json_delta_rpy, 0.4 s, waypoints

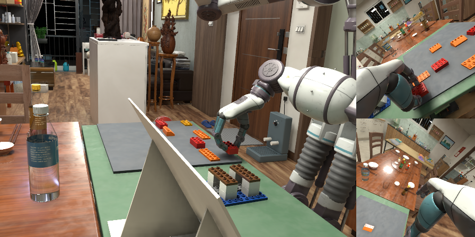R 639 -187 514, 0 0 -100, 100 0 0, 119, tips 21 -14 152, 30 130 154, 6 130 155. L 410 86 53, 2 0 -100, -99 -12 -2, 26, tips 22 -35 153, 33 -81 154, 9 -80 154. Camera 779 1088 398, -19 -95 -25, -98 18 5

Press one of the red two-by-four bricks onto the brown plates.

{"right": {"position": {"x": 0.3, "y": 0.0, "z": -0.4}}, "left": {"position": {"x": 10.1, "y": 38.4, "z": 38.5}, "rotation": {"roll": 0.0, "pitch": 0.0, "yaw": -13.2}, "grip": 0.09, "thumb": {"thumb_x": 2.7, "thumb_y": -27.3, "thumb_z": -9.1}, "index": {"index_x": -1.5, "index_y": 12.9, "index_z": -3.8}, "middle": {"middle_x": -0.7, "middle_y": 14.1, "middle_z": -5.8}}}
